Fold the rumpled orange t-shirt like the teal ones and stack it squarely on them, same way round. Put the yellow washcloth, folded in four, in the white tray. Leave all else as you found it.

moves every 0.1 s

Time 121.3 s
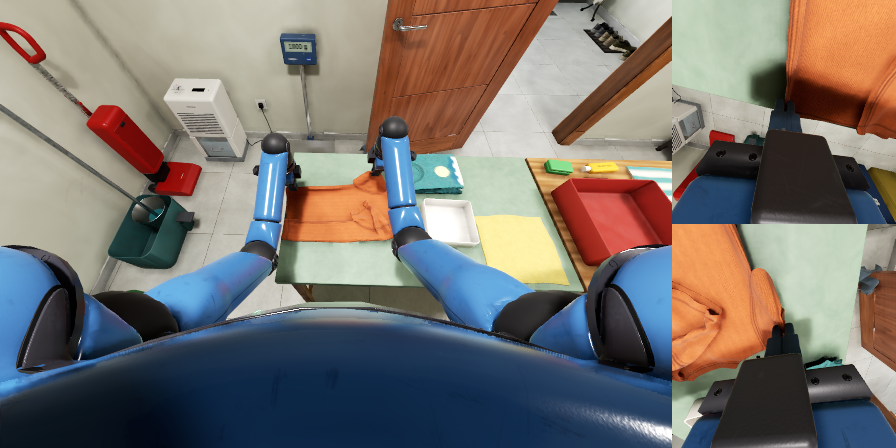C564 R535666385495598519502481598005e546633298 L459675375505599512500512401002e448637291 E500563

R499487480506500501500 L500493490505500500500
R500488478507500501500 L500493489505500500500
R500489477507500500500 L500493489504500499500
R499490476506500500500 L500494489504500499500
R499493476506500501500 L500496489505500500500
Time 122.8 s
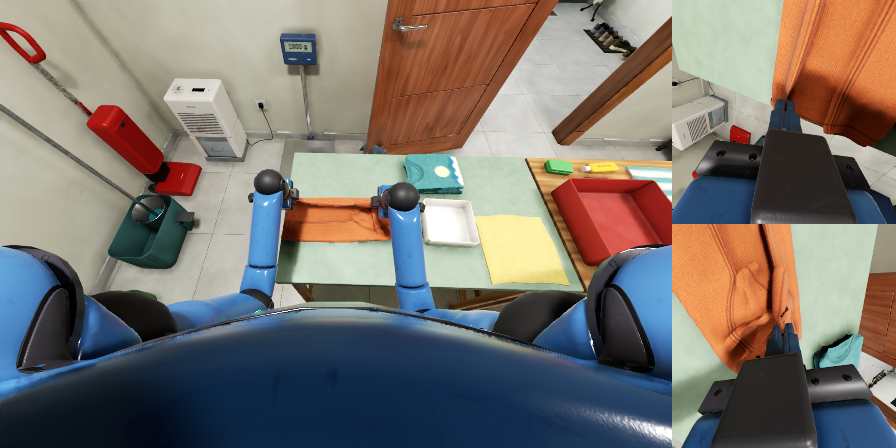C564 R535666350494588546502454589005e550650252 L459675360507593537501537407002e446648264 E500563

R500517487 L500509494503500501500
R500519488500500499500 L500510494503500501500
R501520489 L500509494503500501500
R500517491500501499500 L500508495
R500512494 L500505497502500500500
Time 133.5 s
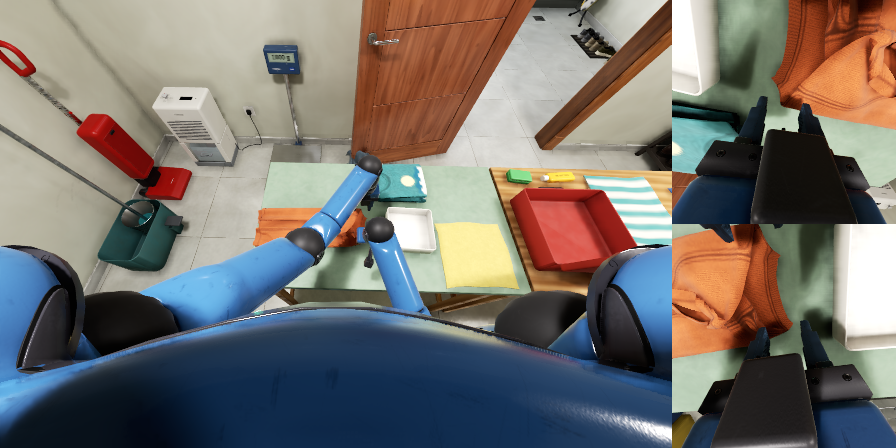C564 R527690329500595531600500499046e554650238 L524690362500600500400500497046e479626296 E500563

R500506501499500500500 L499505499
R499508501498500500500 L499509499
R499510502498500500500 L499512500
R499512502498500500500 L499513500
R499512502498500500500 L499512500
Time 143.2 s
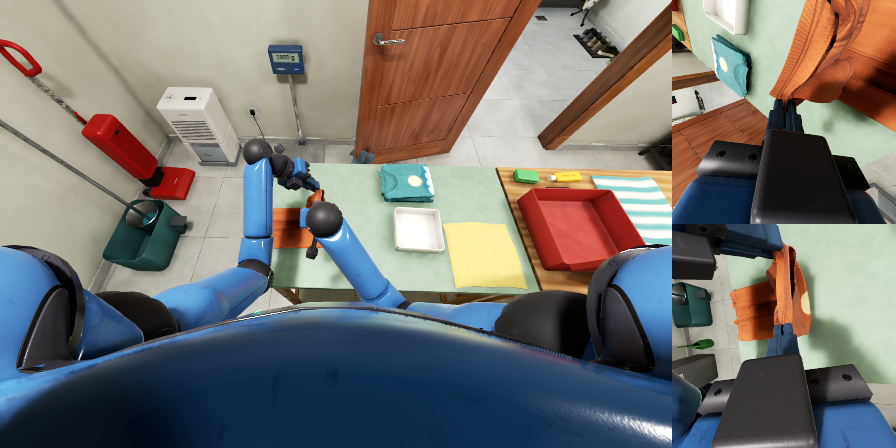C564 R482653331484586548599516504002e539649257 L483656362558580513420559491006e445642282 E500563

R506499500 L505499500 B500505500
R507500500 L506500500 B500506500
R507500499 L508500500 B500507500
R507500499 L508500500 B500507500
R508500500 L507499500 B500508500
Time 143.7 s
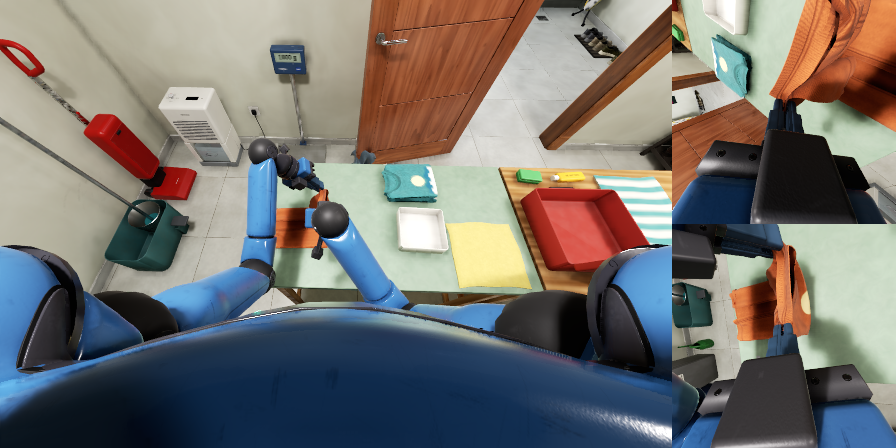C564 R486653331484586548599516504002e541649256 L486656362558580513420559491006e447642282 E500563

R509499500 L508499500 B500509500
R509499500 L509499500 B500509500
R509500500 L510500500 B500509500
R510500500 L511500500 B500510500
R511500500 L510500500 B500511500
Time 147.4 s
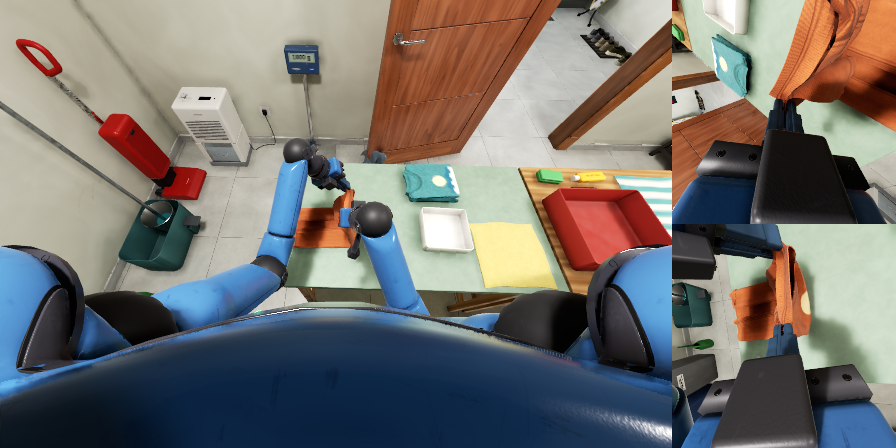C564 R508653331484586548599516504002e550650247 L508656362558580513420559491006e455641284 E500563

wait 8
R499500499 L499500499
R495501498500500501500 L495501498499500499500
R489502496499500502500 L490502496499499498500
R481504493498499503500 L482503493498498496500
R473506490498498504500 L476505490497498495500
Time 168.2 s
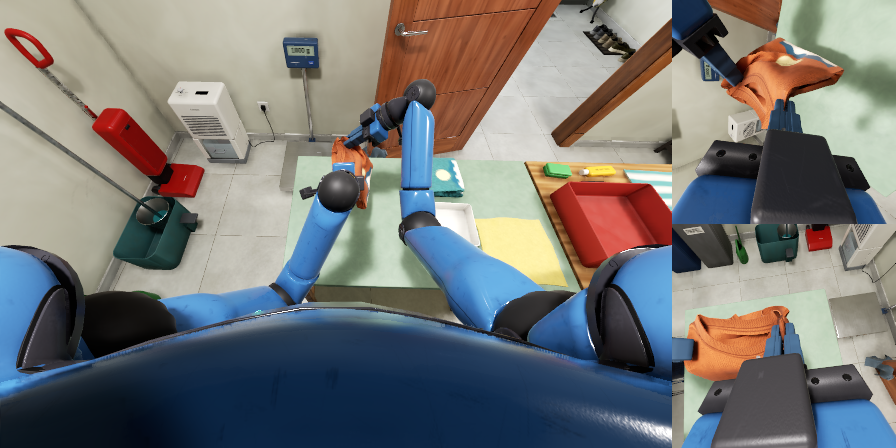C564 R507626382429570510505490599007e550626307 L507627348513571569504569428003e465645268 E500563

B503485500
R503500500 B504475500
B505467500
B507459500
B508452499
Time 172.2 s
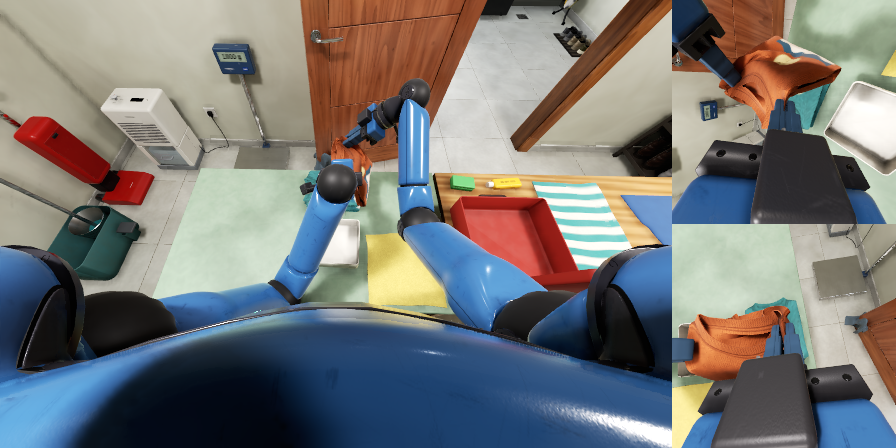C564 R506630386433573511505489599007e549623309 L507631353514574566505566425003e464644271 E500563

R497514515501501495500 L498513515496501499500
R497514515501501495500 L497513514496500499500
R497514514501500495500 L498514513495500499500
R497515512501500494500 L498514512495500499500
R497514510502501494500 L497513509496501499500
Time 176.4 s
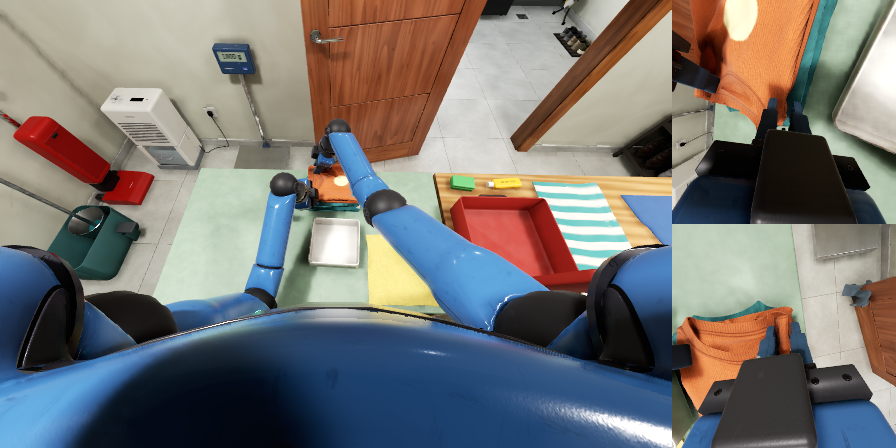C564 R479675398464592516503485599021e527612314 L480675362527588539506538408021e448648265 E500563

R500496503 L500496495
R500496503 L500496495
R500496505501500500500 L500496495
R500497506502500500503 L500496496
R500497505502500500500 L500496496
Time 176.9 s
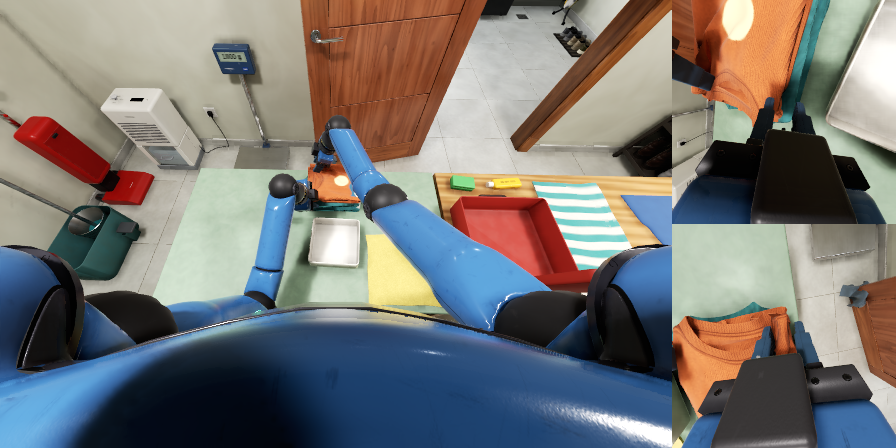C564 R480674401464592517503483599031e527609316 L480673360527588539506539408029e448648263 E500563

R500496505502501500500 L500495495500500500503
R500494504503501500500 L500495494
R500493503 L499494494
R501490501502500500500 L498490495501501500500
R502485500502500501500 L497486495501500499500
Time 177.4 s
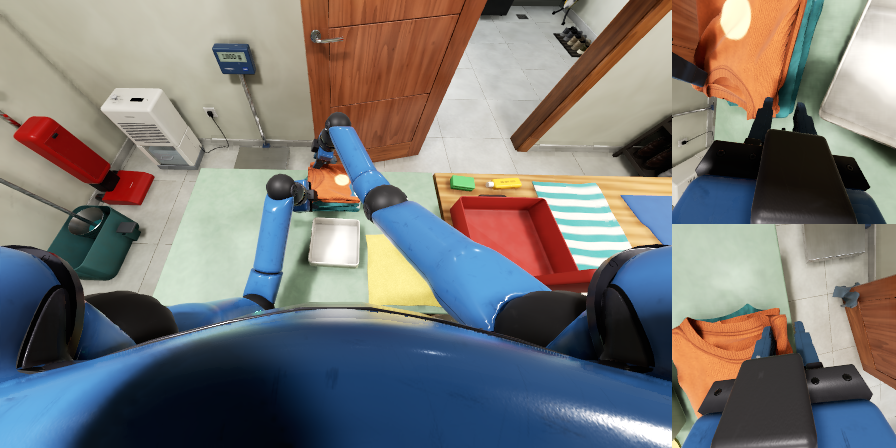C564 R480670403464591521504479598031e527611315 L479670357527588539505539408032e448649262 E500563

R504480499502500501500 L496482495501500499500
R506476498502501501500 L494480495502500499500
R507480497502501501500 L493483496502500498500
R508484497502500501500 L492487496
R513489495502500500500 L489491497500500499500
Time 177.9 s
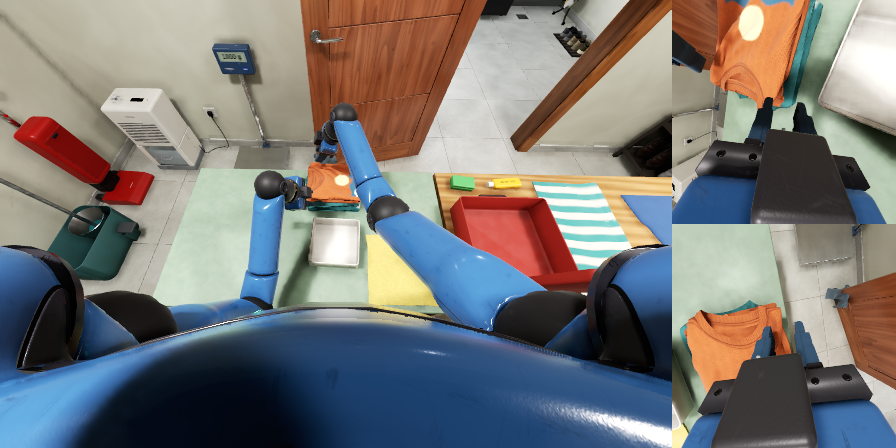C564 R483659402463589525505475597031e530616312 L476661354530586541506541409032e447649261 E500563

R520494493502500500500 L487495498500500499500
R528497488502500500500 L483497497
R535496484502500500500 L480497497500501499500
R542496481502500500500 L477497497
R546497479502501500500 L475498497500500499497
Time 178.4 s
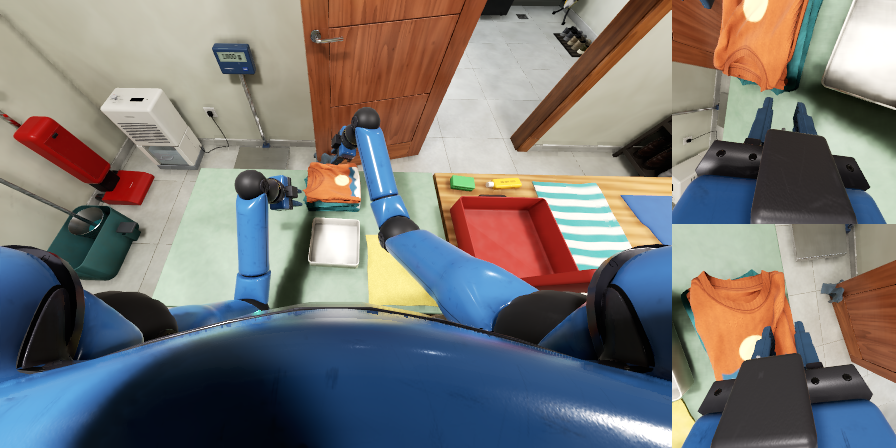C564 R500656394463588529506471596031e539628303 L466658353532586541506541409032e445649260 E500563

R549498478 L474498498500500499497
R550498478501500500500 L474499498
R548498479502500500500 L475499499
R545499479501500500497 L477499499
R540499481501500500500 L480499498500500500500
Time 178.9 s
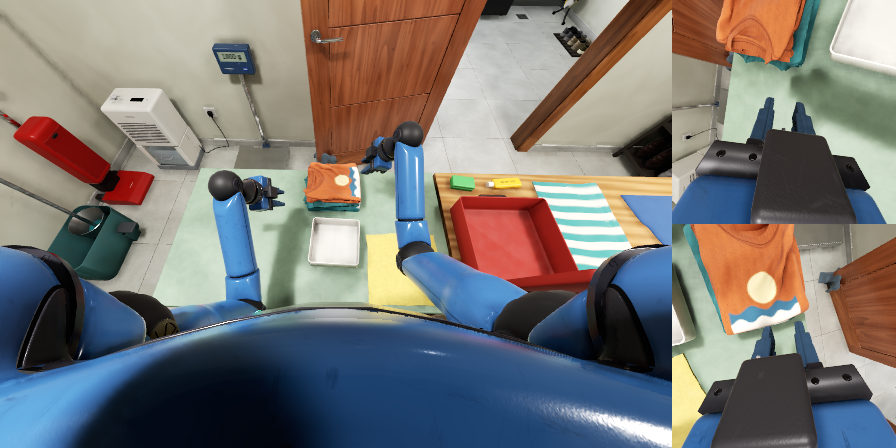C564 R524655383463587532507468594031e550638290 L453658352533585541507541409029e442649260 E500563

R534499485 L483499499
R524500489 L487499500500500499500
R515500493 L492500500
R507500497 L496500500
hold
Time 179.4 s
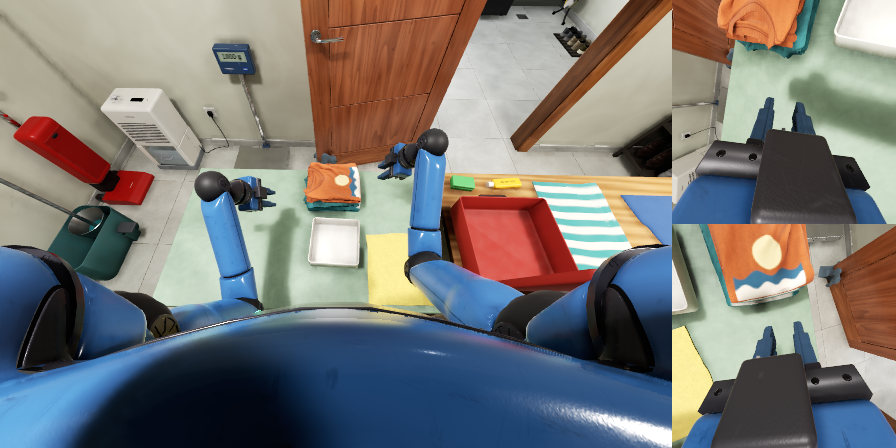C564 R538655377463587533507467594028e555640286 L446658352534585541507541409029e440649261 E500563

hold
R500500500
R500499500501500500500
R500495500e500496499 L500495500e500496499
R500489500e500489500 L500488500e500489499
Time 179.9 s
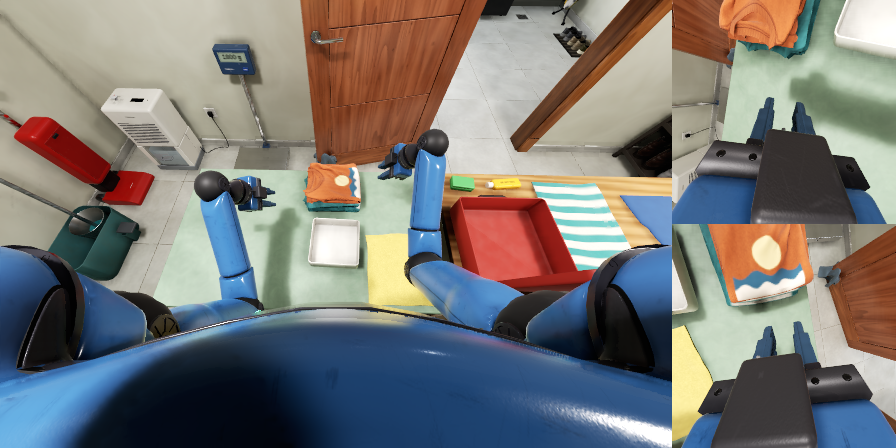C564 R538655376463587534507466594028e555641286 L446657352533585541507541409029e440650261 E500563

R500482500e500482500 L500482499e500482499
R500476499e500479501 L500476499e500479501
R500473499e500478503 L500473499e500479502
R500477500e500479502 L500477500e500480501
R500479500e500480501 L500480500e500480500
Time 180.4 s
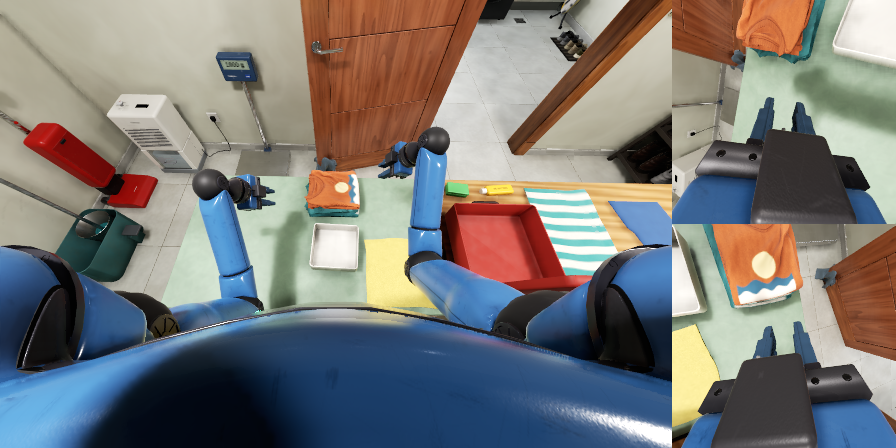C564 R538653377463587534507466594028e555641286 L445656352533585541507541409029e440650262 E500563

R500480500e500480500 L500481500e500480499
R500480500e500480500 L500480500e500480499
R500481499e500480500 L500480500e500480499
R500480499e500480500 L500480500e500480499
R500482500e500480499 L500483500e501480498
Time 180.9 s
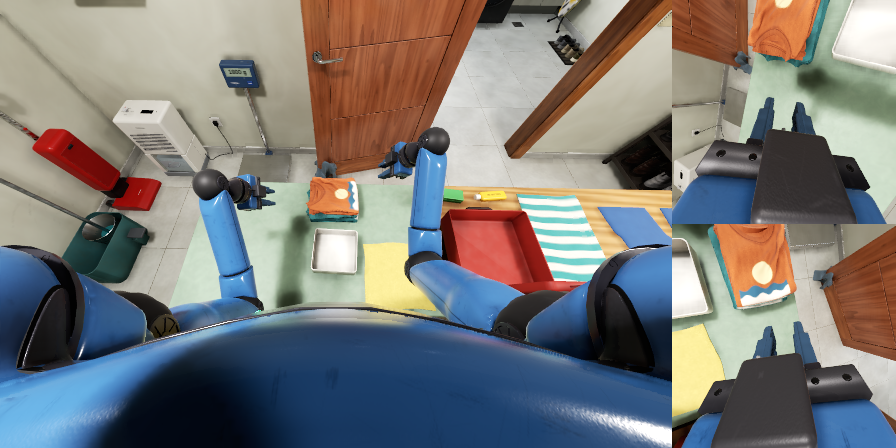C564 R538653376463587534507466594028e555640286 L445656352533585541507541409029e440649262 E500563

R500489500e500484498 L500489500e501484496
hold
hold
hold
hold
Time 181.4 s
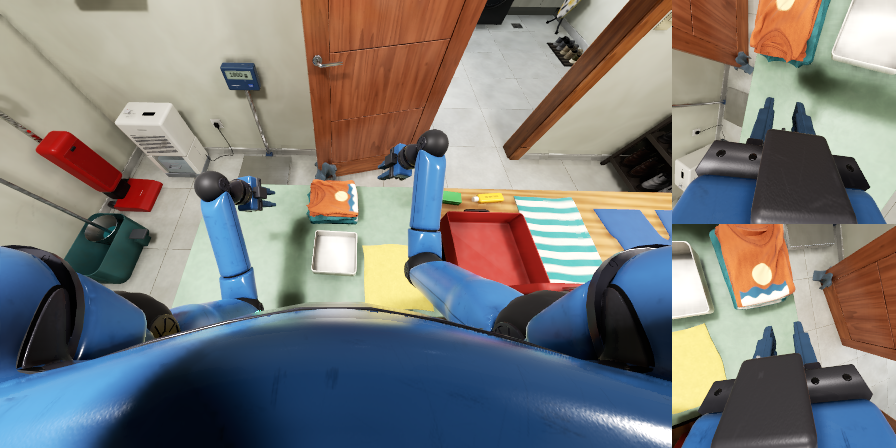C564 R538655376463587534507466594028e555640286 L445658352533585541507541409029e440649261 E500563

hold
B499499500
B494495500
B486488500
R502499498500500500500 B478480501
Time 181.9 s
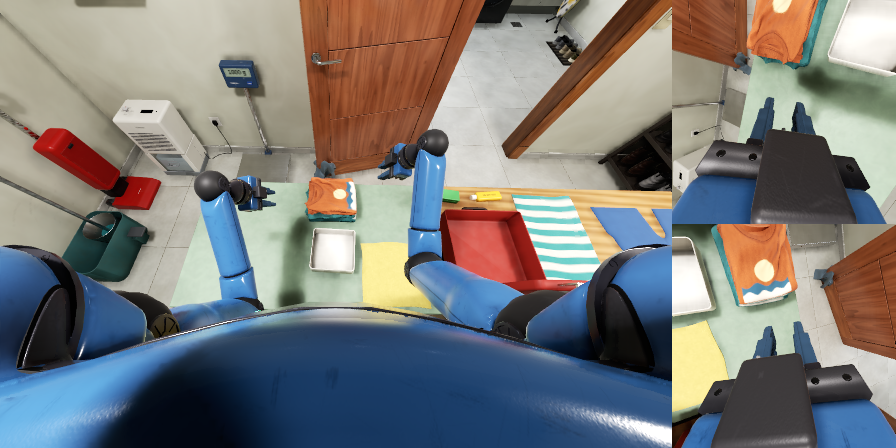C564 R539655376464587533507467594028e555640285 L446658351534585541507541409029e441649260 E500563

B472474501
B468470500
R503498497 L503498497 B465468500
B465468500
B467469500
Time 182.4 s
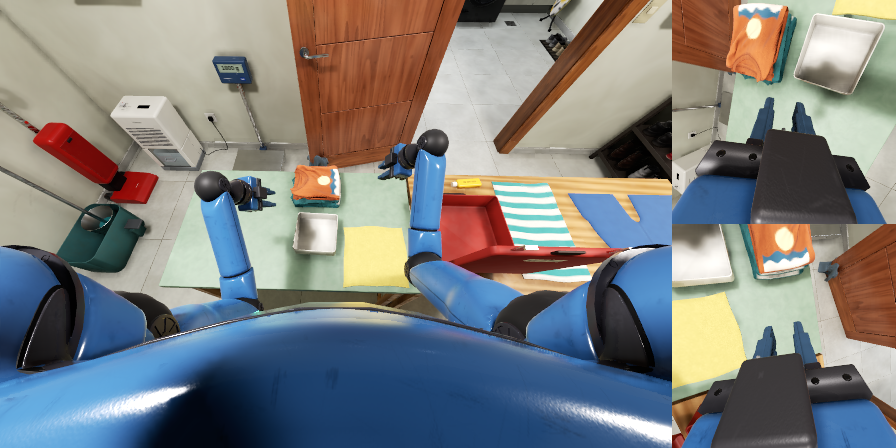C564 R538655377463587534507466594028e552640288 L445657352533585541507541409029e438649263 E500563

B471472501
B475477501
B482483500
B489490500
L498501502500500500500
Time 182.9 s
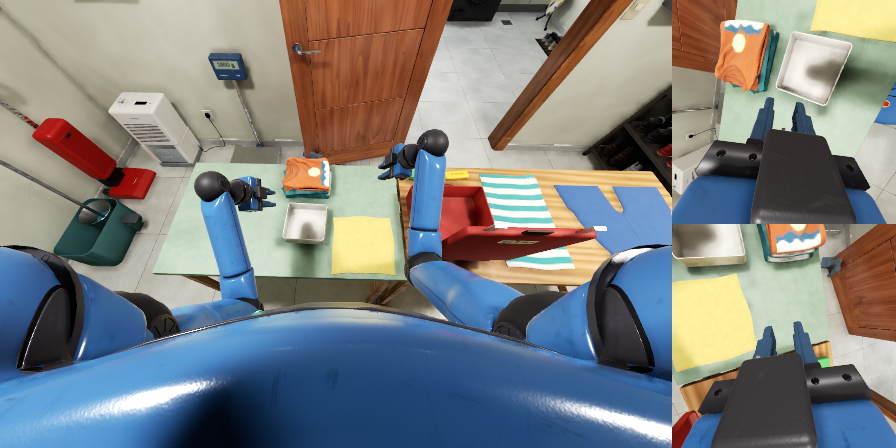C563 R538655377463587534507466594028e553640287 L445657352533585541507542409029e439649262 E500563

hold
hold
hold
hold
hold
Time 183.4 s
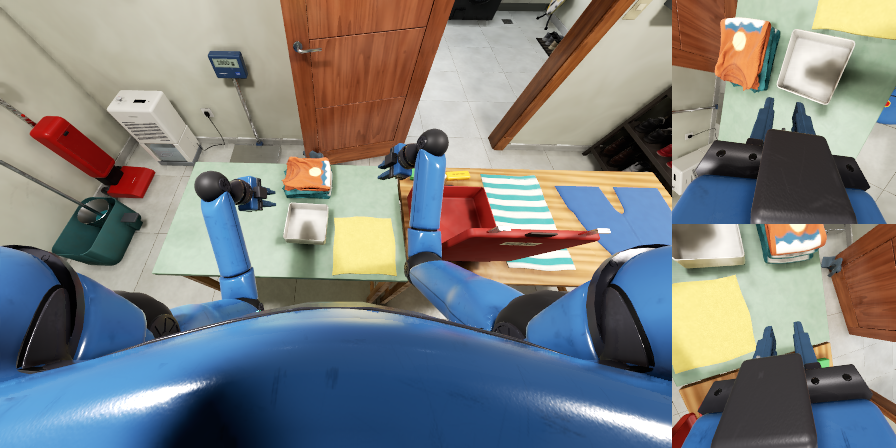C564 R538655376463587533507467594028e555640286 L446658352533585541507541409029e441649260 E500563

hold
hold
hold
hold
hold
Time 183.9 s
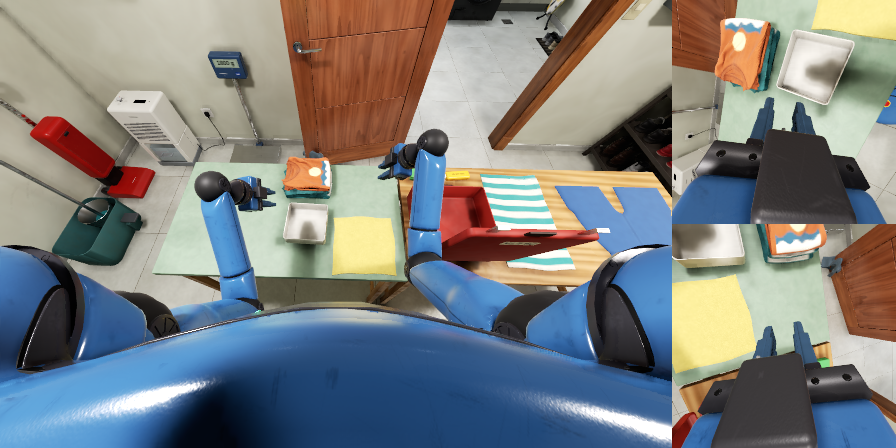C564 R538655376463587533507467594028e555640285 L446658352533585541507541409029e441649260 E500563

R501501499500500499503 L504500500
R502503498499500499500 L509502501499500501503
R502505497498500497500 L514505503498500501500
R503508496498501496505 L519507505497500501504
R504511495497501495500 L524510506496501501500
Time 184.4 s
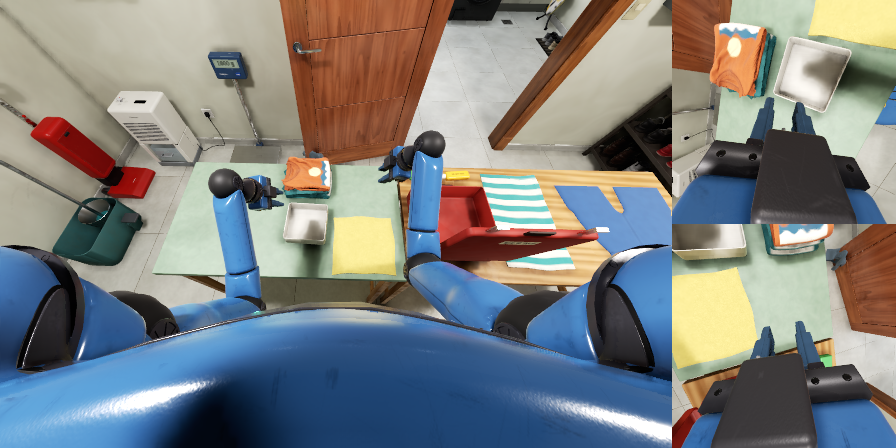C564 R539658375468589531506469595033e554641285 L453660354532587538506538408032e442649262 E500563

R505513494497500493500 L529512507496501502506
R506515494496500492500 L533513507495500502500
R507516493496501492503 L536514508494500502500
R507517492496501491500 L538515509494501502500
R507519492495501490500 L539517509494501502503
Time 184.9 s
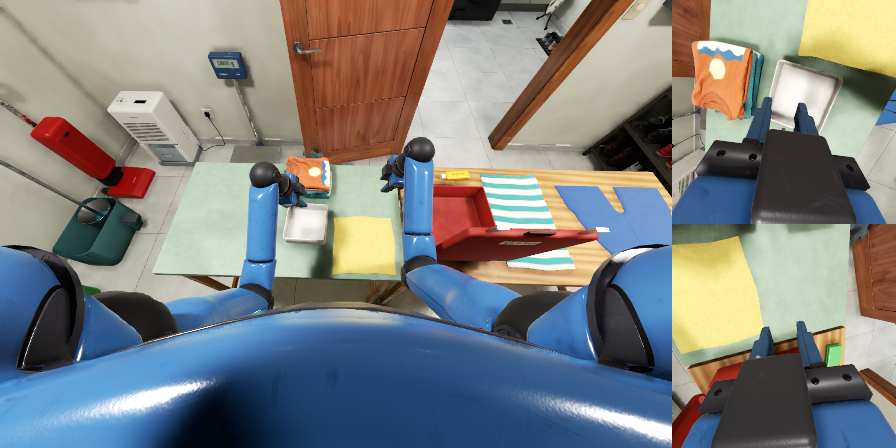C564 R543667371483596524502476597036e552642284 L472669358529592528504528404038e446647268 E500563

R507521492494501490500 L539518509494500502500
R506521493495501490503 L538519509494500502500
R507521493495501490500 L536519508493501503500
R507521493495501490500 L533519507493501503503
R507521493495501490500 L530519506494501502500
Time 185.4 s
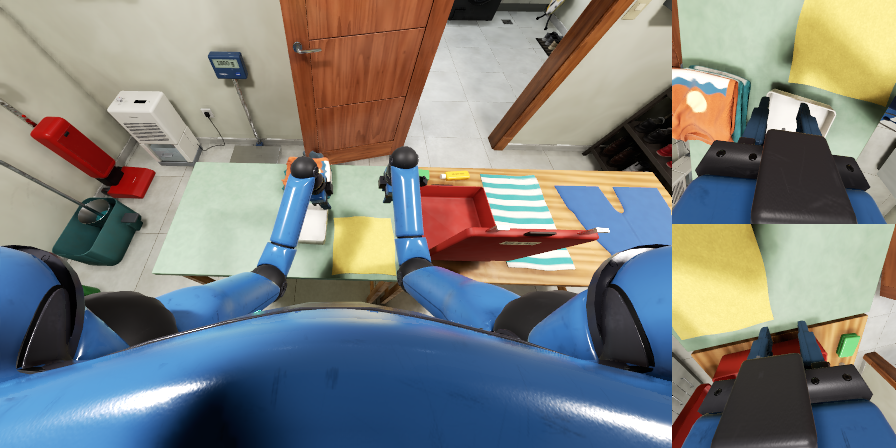C564 R546678368500599515501485599039e550642282 L491679362524596517502517401041e454643279 E500563

R506521494495501490504 L526520505494501502500
R505520495495501491500 L521519504494501502500
R505520497496500492500 L515519503495500502500
R504521498497500494500 L511520502496500501500
R503522498497500497500 L508522502497500501500
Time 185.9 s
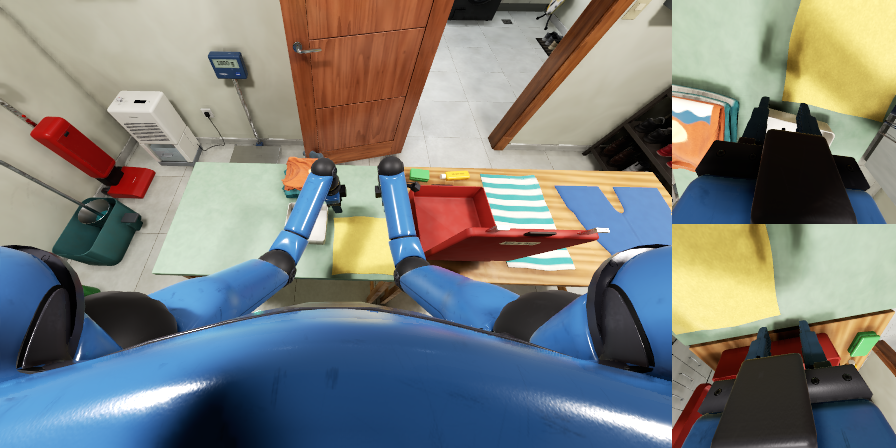C564 R549691365516598506500494600043e548642283 L502691364520598505500505400041e460638287 E500563

R503524498498500499500 L507524502498500501500
R503526498498501499500 L506525501498500501500
R503527498498501499500 L505526500498500501500
R502525499498500499500 L504525501499501501500
R502522499498500499500 L503522501499501501500
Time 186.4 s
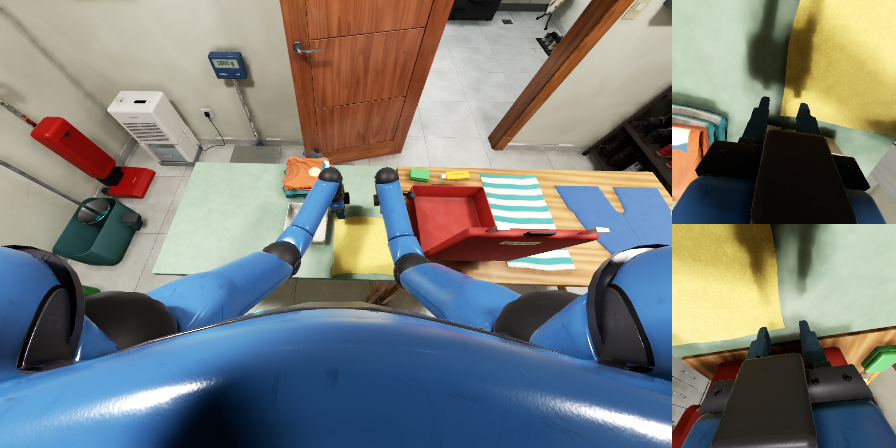C564 R551706365518598501501499600043e548641284 L505706365518598501499501400041e463635291 E500563

R501518499498500499500 L501518500498500501500
R500515499 L500515500
R500513500 L500513500
R500511500 L500511500
R500509499 L500509499
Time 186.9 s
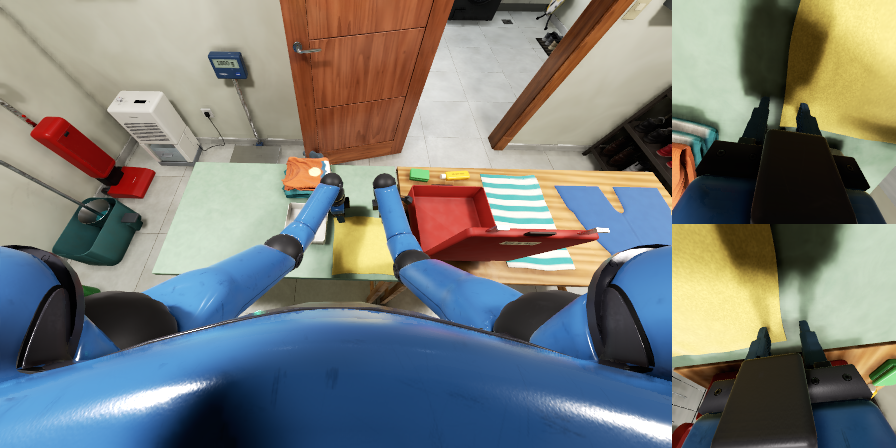C564 R551714364519598500501500600043e548640287 L505714365517598500499500400041e465632295 E500563

R500507500 L500507499
R500505500 L500505500
hold
hold
R500501500500500500492 L500500500500500500495
R500501499500500500485 L500501499500500500487
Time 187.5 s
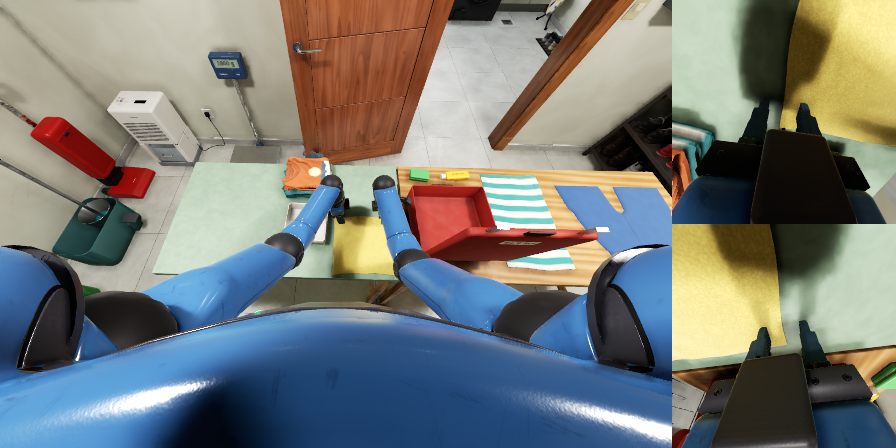C564 R551716365519598500501500600043e547639288 L505715365517598500499500400041e466632296 E500563

R500500498 L500501498
R500500497500500500479 L500500497500500500481
R500501497 L500500497
R500501496501500500490 L500501496500500500490
R500500495500500500490 L500501496500500500490
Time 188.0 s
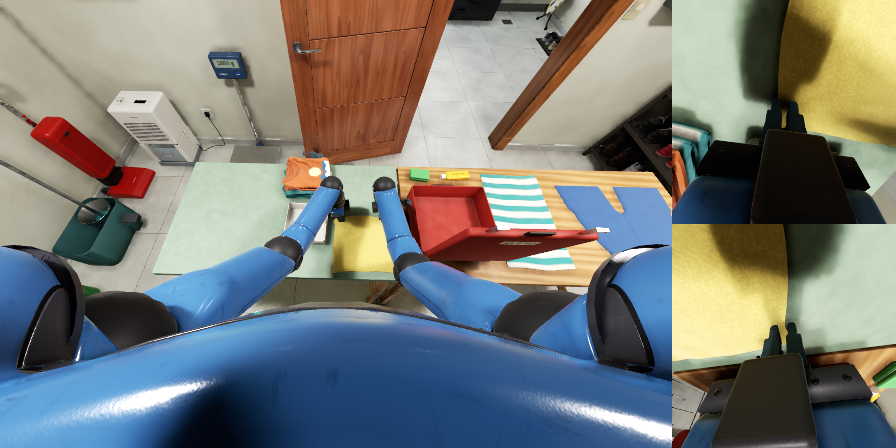C564 R551715363519598500501500600012e548640285 L505716364517598500499500400011e465633294 E500563

R500501495500500500496 L500500495500500500496
R500501496 L501500496
R500501496500500500495 L501501497500500500495
R500501497 L500501497
R500502497
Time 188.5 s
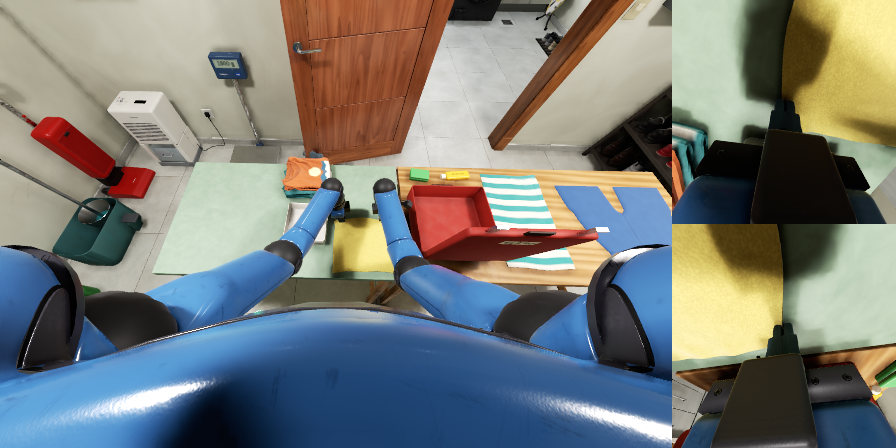C564 R551715362519598501501499600003e548641284 L505715362517598500499500400002e465634292 E500563

hold
hold
hold
R501499498 L499498498
R501495497500500500500 L499495497501500500500
R500491495502500500500 L500491496502500500500
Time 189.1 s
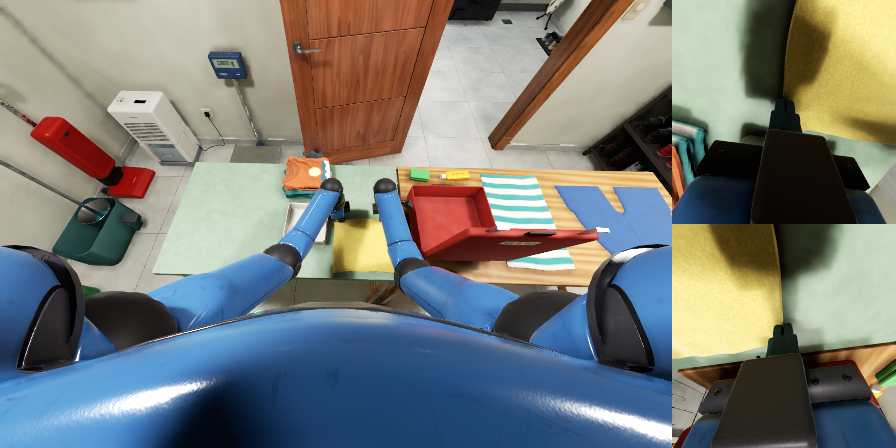C564 R551714361519598501500499600002e548642282 L505714361517598501499501400002e464636290 E500563

R500487494503500500500 L500487495502500500500
R500485493503500499500 L500484494503500500500
R500485493 L500485493503500500500
R500492495501500500500 L500492496
L500498499
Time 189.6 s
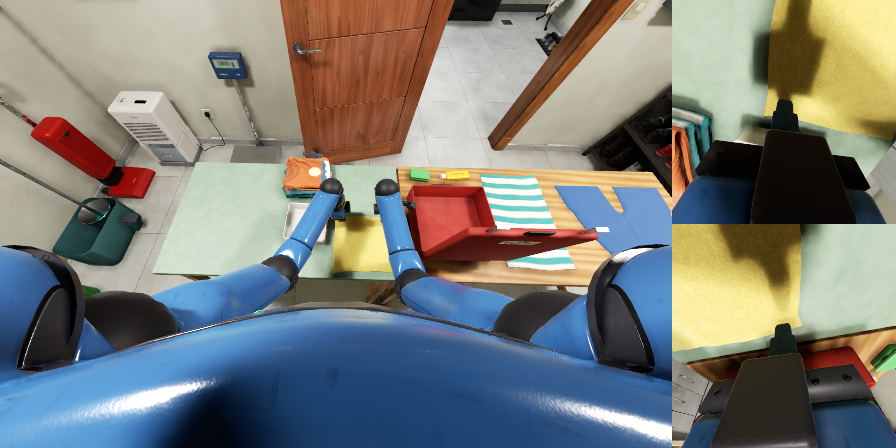C564 R551707358519598505500494600000e548645276 L505707359518598505499505400000e462640284 E500563

hold
R500500501500500500511 L500500501500500500511
R499500500 L500501500500500501500
R499501499499500501523 L500502499500500502523
R498503498499500503500 L501503499499500503500
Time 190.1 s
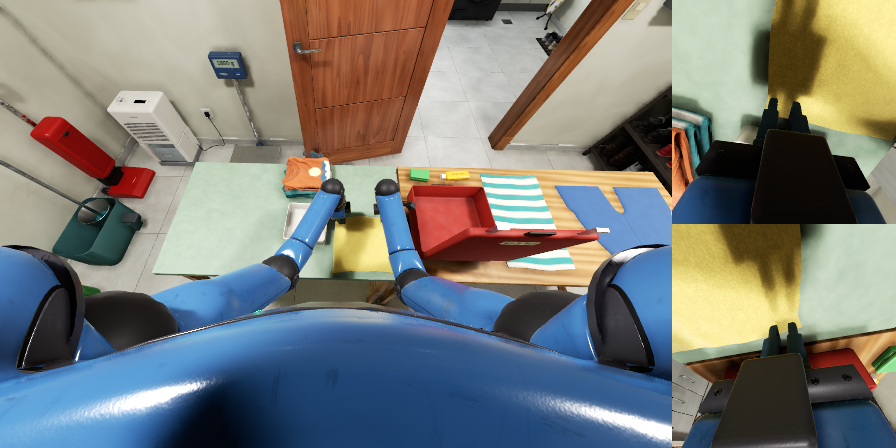C564 R551708358518598505500495600020e548645276 L505708358515599505499505400023e462640284 E500563

R496505499499500504520 L501504500498500505515
R496507500498500504500 L501506500498500507500
R496507500497500505512 L501507500498500507511
R496506499498500505500 L500507500498500507500
R497506500498500505500 L499507499498499507500
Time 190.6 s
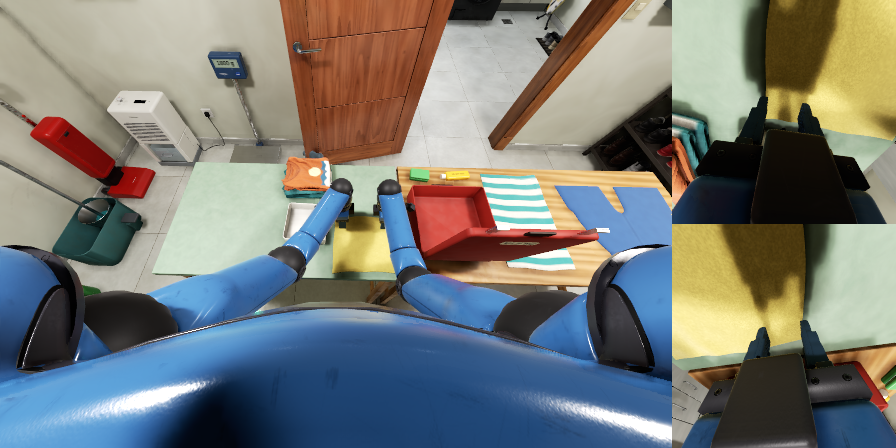C564 R548711357510599501501499600045e549644277 L506712358504600501499501400045e467636288 E500563

R498506499 L499506499499499505500
R499506499 L500506499
R500507499500500501500 L500506499
R500506500 L500506500
R500505500 L500506500
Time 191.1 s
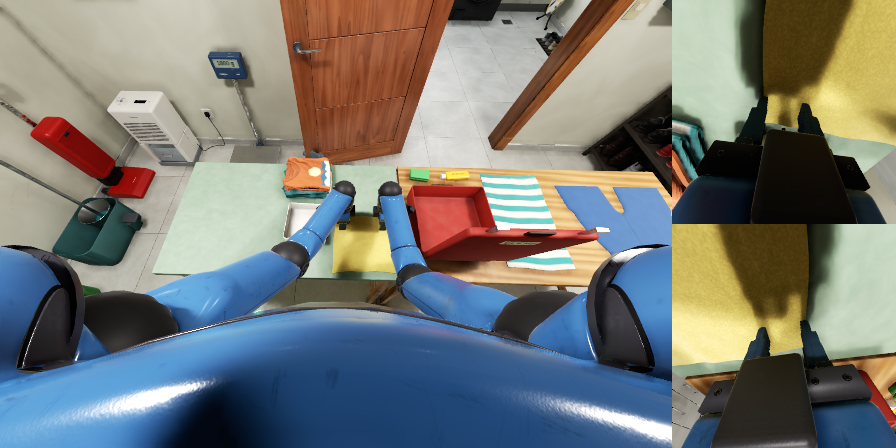C564 R548715357507600500501500600045e549644279 L506716358500600500500500400045e469634291 E500563

R500504500 L500504500
L500502500
hold
hold
R500501500500500500490 L500502500500500500492
R500501500500500500490
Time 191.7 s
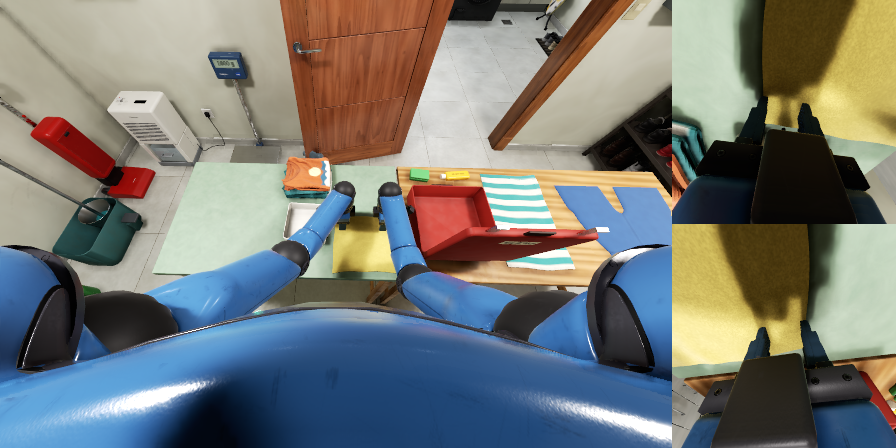C564 R548716357507600500501500600045e549644279 L506716358500600500500500400045e469633291 E500563

R500501500500500500490 L500501500500500500491
R500501500500500500494
R500501500500500500504 L500502500500500500503
hold
R500501500500500500497 L500501500500500500496
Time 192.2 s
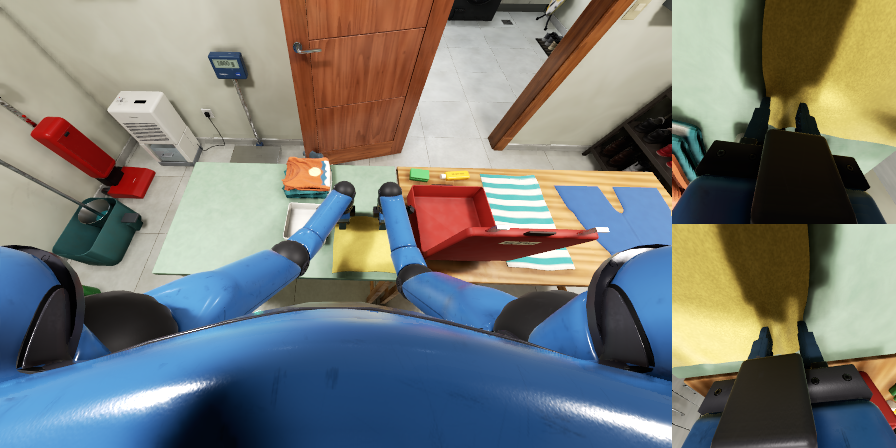C564 R548716357507600500501500600039e549644279 L506716359500600500500500400039e469633291 E500563

R500501499 L500502499
hold
hold
hold
hold
R500501500499500500493 L500502499500500500493
